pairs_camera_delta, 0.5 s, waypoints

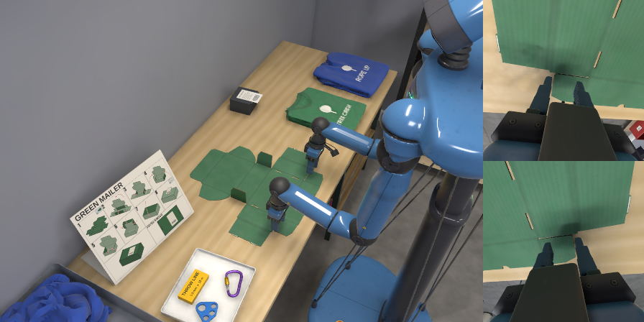R 307 29 2003, -5 77 64, 47 -55 69, 42. L 142 241 1783, 3 66 75, 48 -67 57, 42. Base. Camera 2230, 1 -72 -70

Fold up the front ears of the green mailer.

R: position x=+17 y=+5 z=+1 rotation rx=+0.0 ry=+0.2 rz=-0.2 | L: position x=+12 y=+12 z=-6 rotation rx=-0.2 ry=+0.2 rz=-0.1 | base forward=+0 left=+0 turn_left=+0.0
